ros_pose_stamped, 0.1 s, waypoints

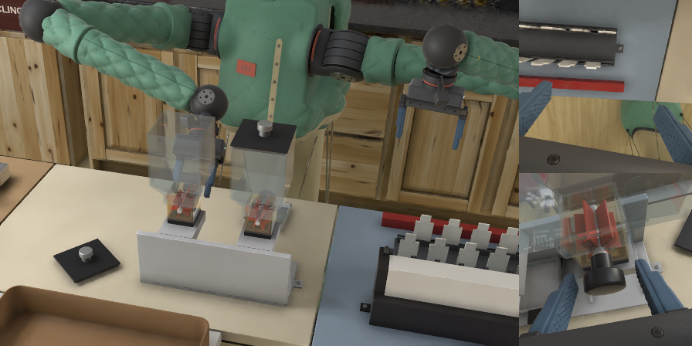R 776 82 172, 73 13 -67, 17 -99 0, 62. L 573 550 313, 0 0 -100, 0 -100 0, 110. Camera 1926 662 1012, -80 -29 -53, -36 93 4
right_pose: {position: {x: 0.7761, y: 0.0823, z: 0.1716}, orientation: {x: -0.911, y: -0.078, z: -0.404, w: 0.036}}
right_gripper: {position: 0.0624}
left_pose: {position: {x: 0.5730, y: 0.5502, z: 0.3131}, orientation: {x: 1.000, y: 0.000, z: -0.001, w: 0.001}}
left_gripper: {position: 0.1100}

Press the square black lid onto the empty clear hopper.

right_pose: {position: {x: 0.7366, y: 0.0739, z: 0.2059}, orientation: {x: -0.910, y: -0.078, z: -0.405, w: 0.035}}
left_pose: {position: {x: 0.5730, y: 0.5505, z: 0.3130}, orientation: {x: 1.000, y: 0.000, z: 0.000, w: 0.000}}
